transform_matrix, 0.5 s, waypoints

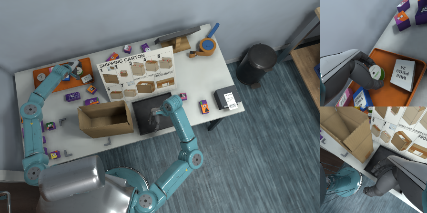R 457 -171 982, -72 4 -69, 60 54 -59, 53, tips 15 13 124, 21 81 125, 4 81 125. L 715 399 821, 0 0 -100, -99 -14 0, 48, tips 15 -14 124, 21 -76 125, 4 -77 126. Base. Camera 200 -288 2226, 28 8 -96, 26 -97 -1
right matrix: -0.350 0.597 -0.722 0.457 0.842 0.539 0.038 -0.171 0.412 -0.594 -0.691 0.982; gripper: 0.053; thumb: 0.015 0.013 0.124; index: 0.021 0.081 0.125; middle: 0.004 0.081 0.125
left matrix: 0.138 -0.990 -0.003 0.715 -0.990 -0.138 -0.001 0.399 0.000 0.003 -1.000 0.821; gripper: 0.048; thumb: 0.015 -0.014 0.124; index: 0.021 -0.076 0.125; middle: 0.004 -0.077 0.126
base: 0.000 0.000 0.000

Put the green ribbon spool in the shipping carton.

left matrix: 0.076 -0.997 -0.008 0.712 -0.997 -0.076 0.028 0.398 -0.028 0.006 -1.000 0.862; gripper: 0.031; thumb: 0.016 -0.028 0.122; index: 0.021 -0.068 0.124; middle: 0.004 -0.071 0.124
